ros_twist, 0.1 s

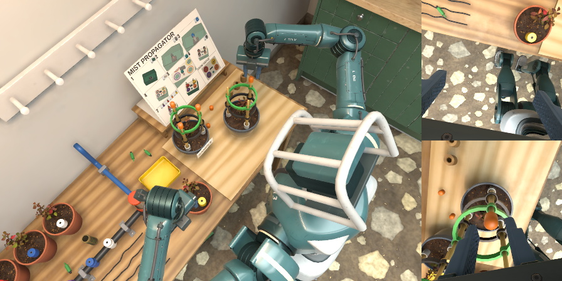R 455 -293 335, 0 0 -100, -88 -47 0, 34. L 280 280 422, 0 0 -100, 0 -100 0, 110. Base. Camera 65 314 1258, 33 -29 -90, -77 -64 -7

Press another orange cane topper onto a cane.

right_twist: {linear: {x: 0.000, y: 0.001, z: 0.024}, angular: {x: 0.00, y: 0.00, z: 0.00}}
right_gripper: {position: 0.034}
left_twist: {linear: {x: 0.000, y: 0.000, z: 0.000}, angular: {x: 0.00, y: 0.00, z: 0.00}}
left_gripper: {position: 0.110}
cmd_vel: {linear: {x: 0.000, y: 0.000}, angular: {z: 0.00}}
